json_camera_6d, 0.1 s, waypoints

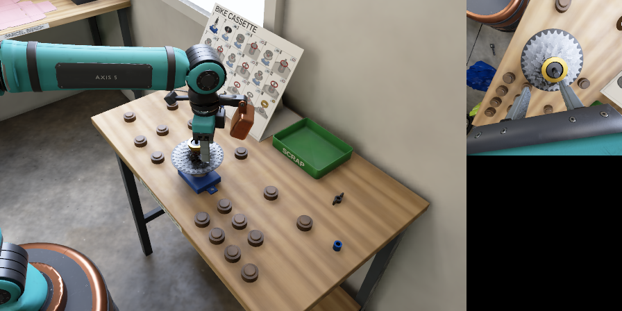R -64 -19 967, -1 72 69, 8 -69 72, 57. Base. Camera 789, 0 -73 -69
{"arm": {"position": [-0.064, -0.019, 0.967], "rotation": [-0.997, -0.062, 0.055, 0.082, -0.688, 0.721], "gripper": 0.057}, "base": [0.000, 0.000, 0.000]}

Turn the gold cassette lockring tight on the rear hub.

{"arm": {"position": [-0.114, 0.001, 0.945], "rotation": [-0.997, -0.052, 0.049, 0.072, -0.685, 0.725], "gripper": 0.056}, "base": [0.000, 0.000, 0.000]}
